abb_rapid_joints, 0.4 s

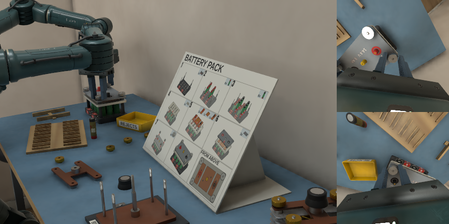R joints 89 5 -86 81 -91 95 -138, 452 47 99, 0 -1 -100, -56 83 -1, 30. L joints 110 31 -119 80 -69 76 166, 539 191 99, 0 0 -100, 83 55 0, 31. Torso joints 293. Base. Camera -33 -1374 485, 44 85 -29, 88 -48 -5
T_ROB_R: MoveAbsJ [89.5,5.1,-85.9,81.2,-91.4,94.5,-137.9], vmax, fine, tool0;
T_ROB_R: g_MoveTo 29.9;
T_ROB_L: MoveAbsJ [110.0,31.3,-118.6,80.4,-69.4,76.0,165.9], vmax, fine, tool0;
T_ROB_L: g_MoveTo 31.3;
Set_torso [293.2];
Set_base [0.0,0.0,0.0];

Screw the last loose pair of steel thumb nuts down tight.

T_ROB_R: g_MoveTo 0.0;
T_ROB_L: MoveAbsJ [109.9,31.3,-118.6,80.4,-69.5,76.1,165.7], vmax, fine, tool0;
T_ROB_L: g_MoveTo 0.3;
Set_base [-0.1,0.0,0.0];
